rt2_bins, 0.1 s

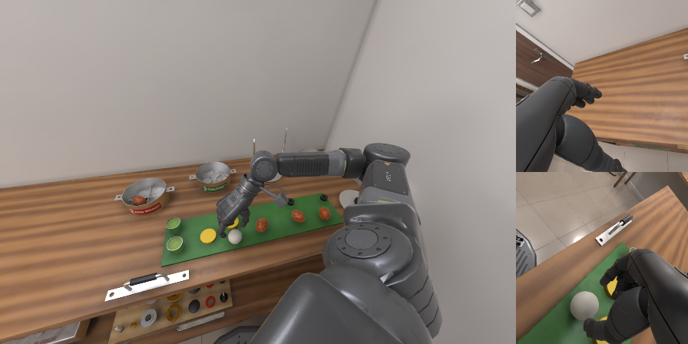R 318 -232 69, 1 0 -100, 21 98 0, 33, tips 15 14 124, 15 79 126, 6 44 74, -10 40 66, -22 39 60. L 454 250 433, 0 0 -100, -100 0 0, 96, tips 15 12 123, 21 -106 124, 4 -106 125, -13 -107 122, -28 -104 102. Base. Head -46 38. Camera 84 -63 543, 51 -57 -65, -72 -70 5

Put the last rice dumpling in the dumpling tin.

0 128 128 124 128 128 128 165 128 127 128 128 129 128 128 128 128 128 128 128 128 128 128 128 128 128 128 128 128 0 128 128 128 128 128 128 128 128 128 128 128 128 128 128 128 128 128 128 128 128
